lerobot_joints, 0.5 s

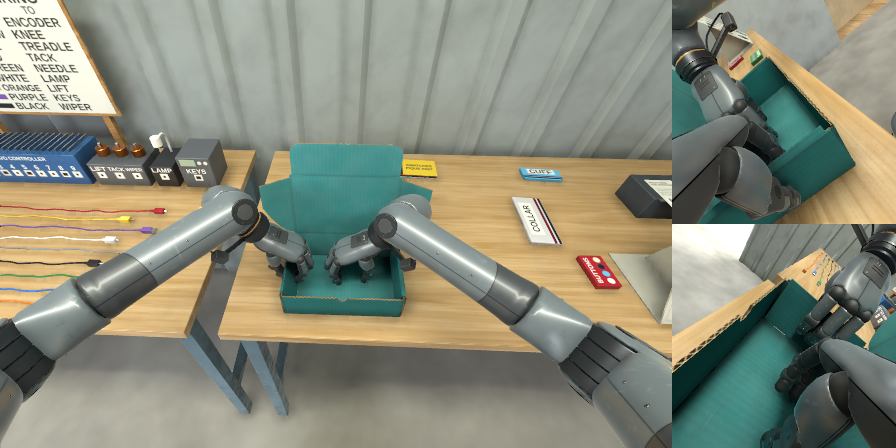R joints 36 33 -44 92 73 -66 -44, 545 -33 19, 1 0 -100, 5 100 0, 43, tips 16 15 124, 26 74 125, 6 76 125, -15 76 121. L joints 36 44 -43 97 84 -69 -51, 537 103 42, 1 1 -100, 3 100 1, 13, tips 16 -33 125, 25 -63 124, 6 -63 124, -14 -63 121. Torso joints 651. Base. Head 0 46. Camera 128 1 628, 70 0 -72, 0 -100 0
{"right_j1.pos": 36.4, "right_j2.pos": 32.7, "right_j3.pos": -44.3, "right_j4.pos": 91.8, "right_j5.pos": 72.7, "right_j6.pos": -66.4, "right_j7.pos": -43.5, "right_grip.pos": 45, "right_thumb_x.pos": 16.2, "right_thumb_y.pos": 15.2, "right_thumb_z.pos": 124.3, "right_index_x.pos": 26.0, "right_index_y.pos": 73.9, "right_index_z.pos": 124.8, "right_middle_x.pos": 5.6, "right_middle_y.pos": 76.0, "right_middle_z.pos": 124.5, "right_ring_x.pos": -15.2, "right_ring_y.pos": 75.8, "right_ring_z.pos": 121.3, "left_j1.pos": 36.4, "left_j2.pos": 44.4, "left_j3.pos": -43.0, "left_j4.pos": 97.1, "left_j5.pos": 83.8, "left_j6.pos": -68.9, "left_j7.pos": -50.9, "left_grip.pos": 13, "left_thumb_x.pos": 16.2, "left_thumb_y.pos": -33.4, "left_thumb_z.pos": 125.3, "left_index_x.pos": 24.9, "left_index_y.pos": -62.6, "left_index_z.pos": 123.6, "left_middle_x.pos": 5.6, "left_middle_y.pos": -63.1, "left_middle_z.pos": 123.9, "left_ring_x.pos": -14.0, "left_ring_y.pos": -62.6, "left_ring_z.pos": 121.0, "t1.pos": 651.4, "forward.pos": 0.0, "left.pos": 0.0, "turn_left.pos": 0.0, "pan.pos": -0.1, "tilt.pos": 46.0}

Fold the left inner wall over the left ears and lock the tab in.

{"right_j1.pos": 36.7, "right_j2.pos": 35.1, "right_j3.pos": -42.4, "right_j4.pos": 97.4, "right_j5.pos": 73.5, "right_j6.pos": -69.4, "right_j7.pos": -39.6, "right_grip.pos": 42, "right_thumb_x.pos": 17.7, "right_thumb_y.pos": 20.5, "right_thumb_z.pos": 123.6, "right_index_x.pos": 27.0, "right_index_y.pos": 79.9, "right_index_z.pos": 124.7, "right_middle_x.pos": 5.6, "right_middle_y.pos": 76.0, "right_middle_z.pos": 124.5, "right_ring_x.pos": -15.3, "right_ring_y.pos": 75.8, "right_ring_z.pos": 121.3, "left_j1.pos": 35.9, "left_j2.pos": 44.3, "left_j3.pos": -42.9, "left_j4.pos": 96.7, "left_j5.pos": 84.2, "left_j6.pos": -68.3, "left_j7.pos": -52.1, "left_grip.pos": 1, "left_thumb_x.pos": 21.4, "left_thumb_y.pos": -70.6, "left_thumb_z.pos": 108.7, "left_index_x.pos": 24.0, "left_index_y.pos": -48.9, "left_index_z.pos": 118.7, "left_middle_x.pos": 5.6, "left_middle_y.pos": -54.8, "left_middle_z.pos": 120.8, "left_ring_x.pos": -14.1, "left_ring_y.pos": -58.5, "left_ring_z.pos": 119.1, "t1.pos": 651.0, "forward.pos": 0.0, "left.pos": 0.0, "turn_left.pos": 0.0, "pan.pos": -0.1, "tilt.pos": 46.0}
